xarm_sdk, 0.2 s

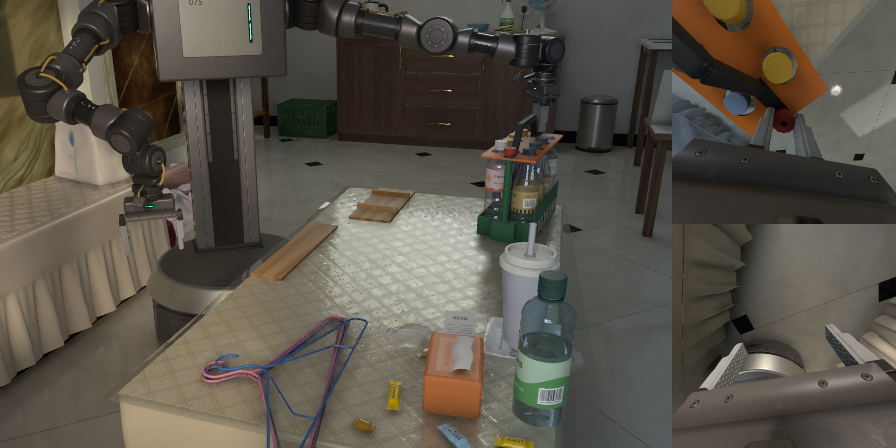R 475 -231 41, 0 0 -100, 0 -100 0, 110. L 382 843 238, -1 0 -100, -99 15 1, 27. Base. Camera 1910 -208 584, -90 27 -34, 29 96 -1
right.set_servo_cartesian([474.5, -231.2, 41.0, -180.0, 0.0, 0.0])
right.set_gripper_position(850)
left.set_servo_cartesian([382.3, 843.4, 238.2, 179.7, 0.0, -98.4])
left.set_gripper_position(207)
base.move(0.0, 0.0, 0.0)

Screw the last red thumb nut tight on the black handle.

right.set_servo_cartesian([474.6, -231.3, 41.0, -179.9, 0.0, 0.0])
left.set_servo_cartesian([382.8, 842.6, 238.9, 179.7, -0.1, -113.6])
left.set_gripper_position(161)
